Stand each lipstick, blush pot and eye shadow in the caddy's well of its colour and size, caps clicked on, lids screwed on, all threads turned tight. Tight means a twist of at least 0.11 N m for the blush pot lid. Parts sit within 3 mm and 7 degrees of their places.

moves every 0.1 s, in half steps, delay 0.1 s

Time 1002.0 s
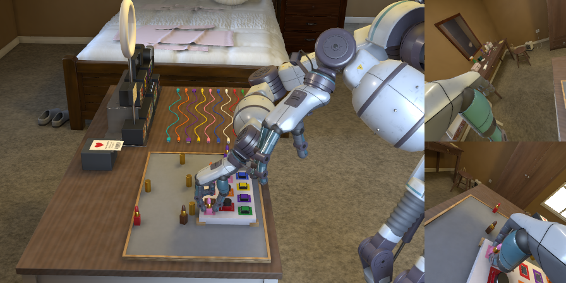C527 R505726578497600500400497507005t521541653i524578655m509556579e557667690 L541631482500600500575500567119t522514652i530370654m506370654e650628448

Rt500493500i499504499m500500501
R500500500t500491500i499506499m500501504
R500488500t500490501i499506500m500499508e494490501
R500472500t500491501i499503500m500499505e492482502
R497446499t500498501m500499508e487476501
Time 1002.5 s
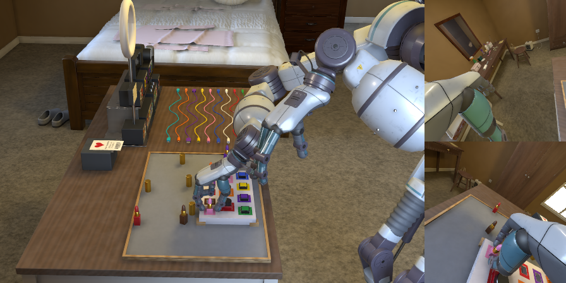C527 R505726578497600500400497507016t521533652i523583654m509556583e557666690 L541631482500600500575500567119t522514652i530370654m506370654e650628448

R490428498t500501500i500499500m500499506e486472498
R474434497t500503500m500500506e483472492
R452450492502498499500e482474486
R431476488501498497500m500500502e483480477
R412492486e484484470
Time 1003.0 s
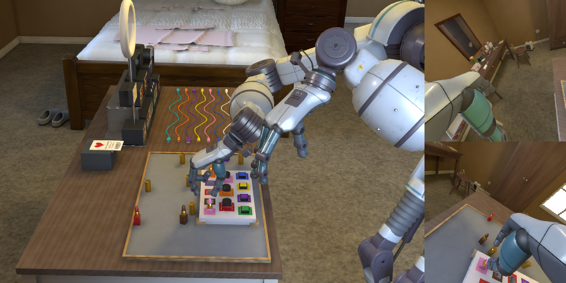C527 R499711577497600500400497507016t521532653i523583655m509554592e553660689 L541631482500600500575500567119t522514652i530370654m506370654e650628448

R405498485499498498500e486486465
R403500486500496500500e486488460
R403500486e485488458
R403502486500498500500e485488454
R403498486498498501500e485486450
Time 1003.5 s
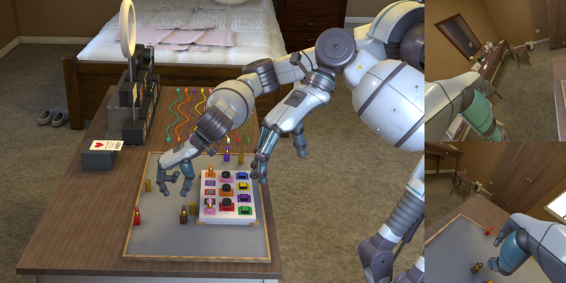C527 R475710574499600501400499505016t521532653i523583655m509554593e549656679 L541631482500600500575500567119t522514652i530370654m506370654e650628448

R405500485498498501500e486484447
R417500488499498503500
R431502490501498502500
R453506493
R471514496
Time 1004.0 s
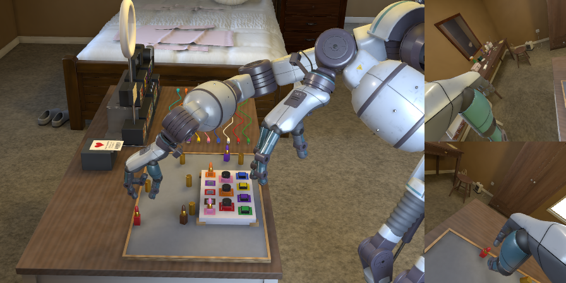C527 R452710570501600501400501503016t521532653i523583655m509554593e545652664 L541631482500600500575500567119t522514652i530370654m506370654e649628448

R487520500
R494516501
R500512500
hold
R502502499
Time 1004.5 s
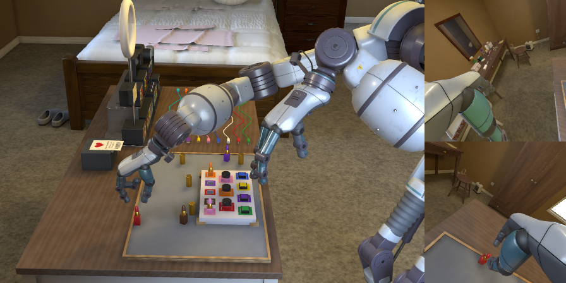C527 R448713570500600501400500503016t521532653i523583655m509554593e545653661 L541631482500600500575500567119t522514652i530370654m506370654e650628448

hold
hold
R500512500
R500526500
R500544500500502500500
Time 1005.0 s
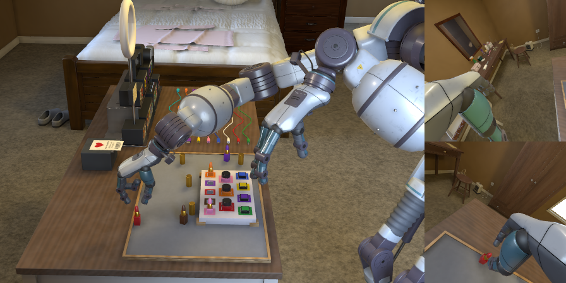C527 R448715570500600501400500503016t521532653i523583655m509554593e545653661 L541631482500600500575500567119t522514652i530370654m506370654e650628448

R499552498e507516490
R500550500e506514493
R500540500t500501500i500499500e506512495
R501528502t500505500i500496500
R500516500
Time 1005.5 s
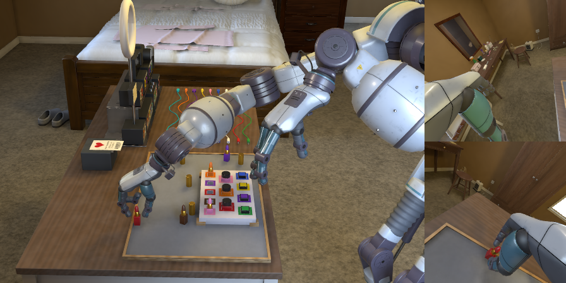C527 R448727570500600501400500504015t521533653i523583655m509554593e547657659 L541631482500600500575500567119t522514652i530370654m506370654e650628448

R500508500t500504500i500496500
Rt500504500i500496500
Rt500504500i500496500
Rt500504500i501496500
Rt500504500i501495500
